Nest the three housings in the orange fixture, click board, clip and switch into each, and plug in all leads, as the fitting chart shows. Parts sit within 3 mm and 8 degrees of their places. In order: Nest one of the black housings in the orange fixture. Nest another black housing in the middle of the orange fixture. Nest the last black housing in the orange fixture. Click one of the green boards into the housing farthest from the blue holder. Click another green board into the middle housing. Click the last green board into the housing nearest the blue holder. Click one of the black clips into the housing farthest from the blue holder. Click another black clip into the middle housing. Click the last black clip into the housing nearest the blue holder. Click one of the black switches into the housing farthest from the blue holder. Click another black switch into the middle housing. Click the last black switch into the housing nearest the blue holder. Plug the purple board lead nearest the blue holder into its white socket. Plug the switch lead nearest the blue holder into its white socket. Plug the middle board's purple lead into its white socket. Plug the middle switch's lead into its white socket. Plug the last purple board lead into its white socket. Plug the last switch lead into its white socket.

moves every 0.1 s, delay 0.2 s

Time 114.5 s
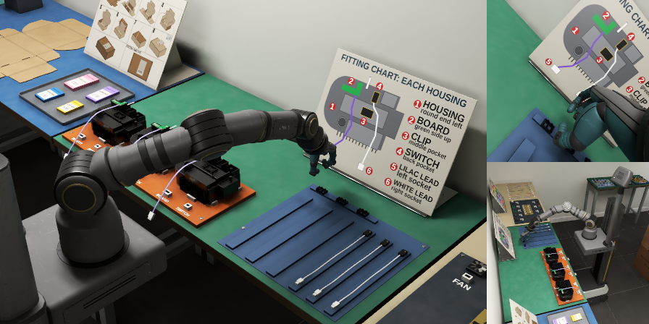C533 R546755626498600501572501569012t514522590i514557591m505536562e479682551

R500501500
hold
hold
hold
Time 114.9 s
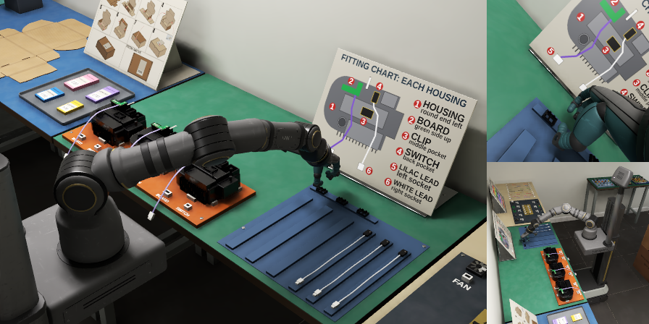C533 R548760624500600500572500570013t514521590i514558592m505536562e480684552

hold
R499500501
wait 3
R499505502
R497511505
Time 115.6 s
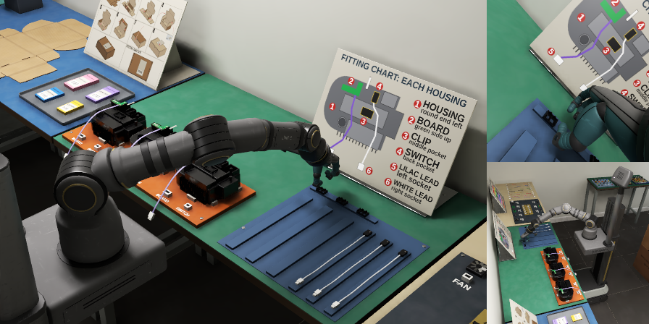C533 R548760624500600500572500570013t514521590i514558592m505536562e480684552

R496516506
R497516505
R498514503
R499511501
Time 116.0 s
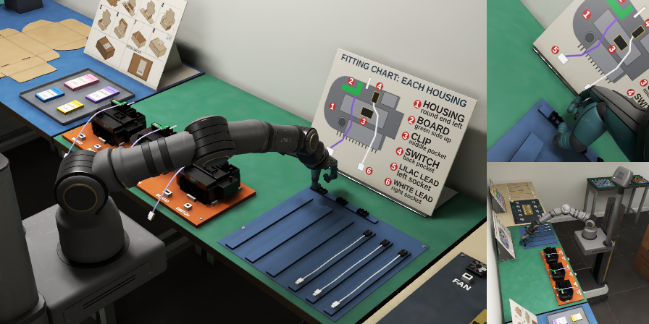C533 R547764626500600500572500570013t514521590i514558592m505536562e480685554

R500507500
R500503500
hold
hold
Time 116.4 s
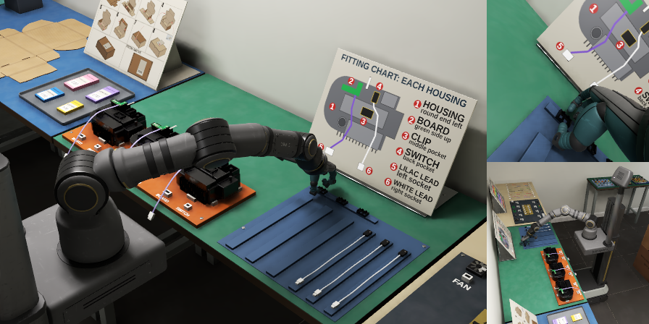C533 R546768626500600500572500570013t514521590i514558592m505536562e480687555

hold
Rt500505500i500495500
hold
Ri500495500
Ri500495500
Rt500501500i500495500
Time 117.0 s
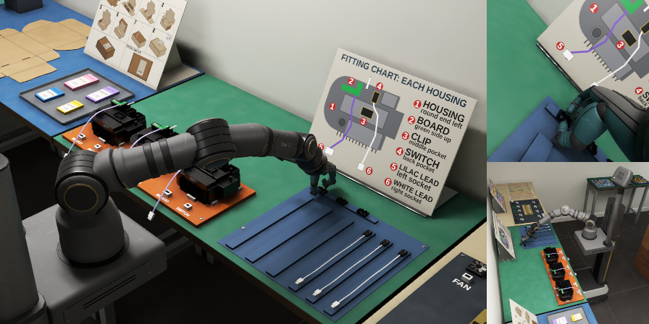C533 R546768627500600500572500570009t514524590i515554592m505536562e480688555

Rt500502500i500497500
Rt500499499i500499498
Rt501502499i501497498m500500498
Rm500500497
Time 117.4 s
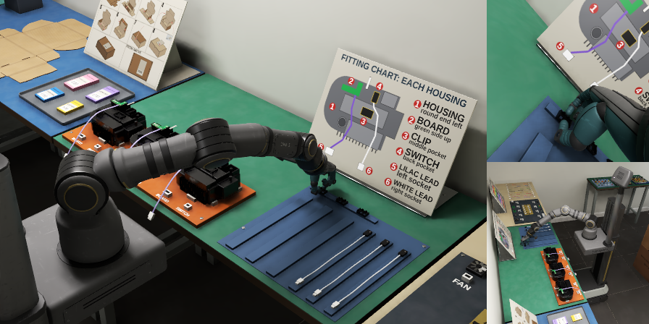C533 R546768627500600500572500570005t514526591i515550592m505536562e480688555

Rt500503499
Rt500503499i500496499m500500497
Rt500504499
Ri501495498m500500498
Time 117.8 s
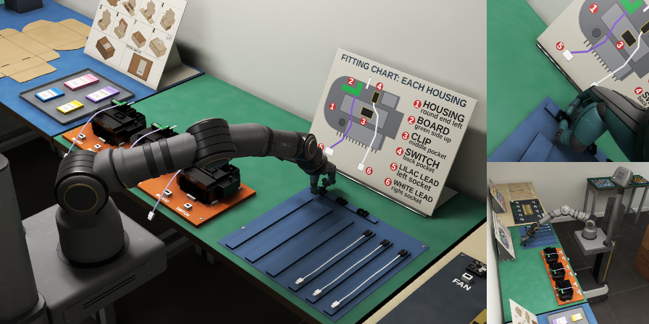C533 R546768626500600500572500570005t515525590i515550591m505536559e480688555

Rt501505498i501494497m500500498
R500495499
R499486498t501507497i501493497m500500498e500494492
R495471495e497481486
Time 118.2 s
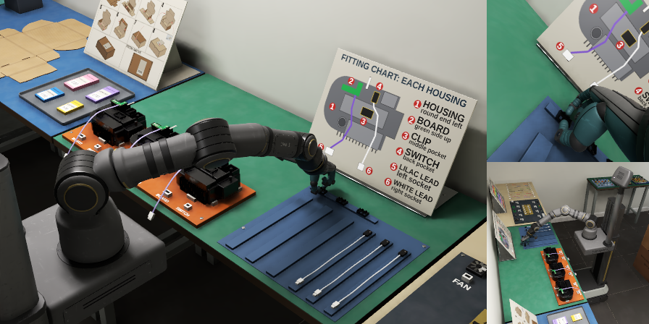C533 R546768627500600500572500570005t515526590i515550592m505536557e480688555

R488456488e492466479
R480446484m500501498e486454477
R474443483500500501500e480451475
R466451492
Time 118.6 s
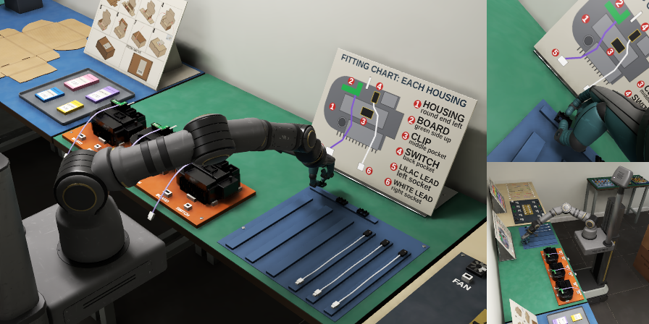C533 R545762626500600500572500570005t515525590i515550592m505536555e479681551

R456465507
R448481523
R445492532
R445497536
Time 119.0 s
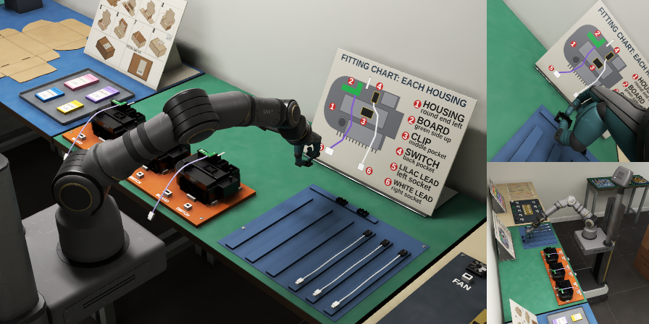C533 R533742622500600500572500569005t515525590i515550592m505537553e471664545

R445499537e477483528
R445499537e478487527
R445500536e479490526
R446499536e480492526
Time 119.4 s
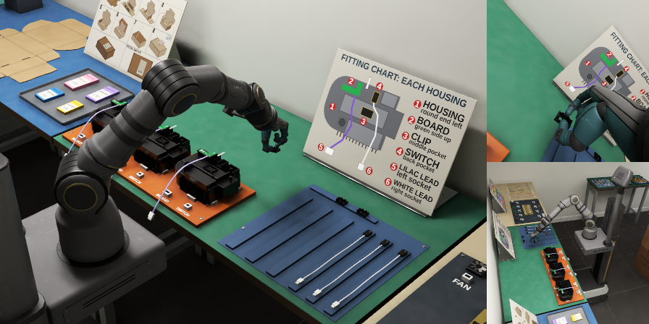C533 R513740634500600500572500569005t515525590i515550592m505537553e462655554

R446499537e482495526
R446500537e484499525
R446500537e485502525
R446499537e486504525
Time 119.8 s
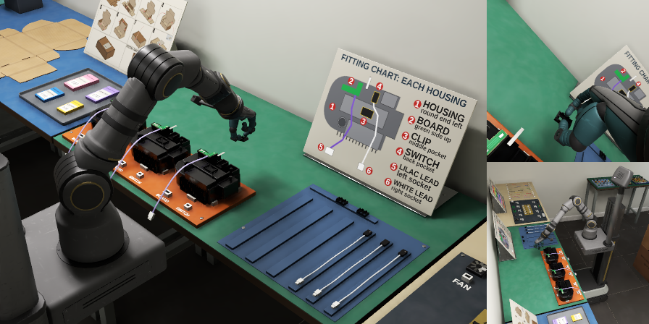C533 R494740647500600500572500569005t515525590i515550592m505537553e455652564

R446499536e487506526
R446499537e488509527
R446500536e487512528
R445499537e486514530
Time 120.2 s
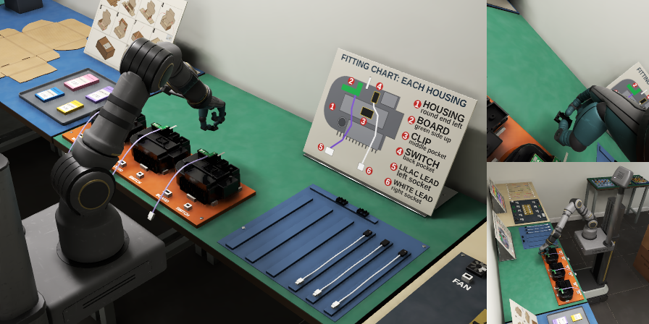C533 R474740661500600500572500569005t515525590i515550592m505537553e449653573

R445499536e484516530
R446499536e482519531
R447499536e479522532
R447499536e476525532
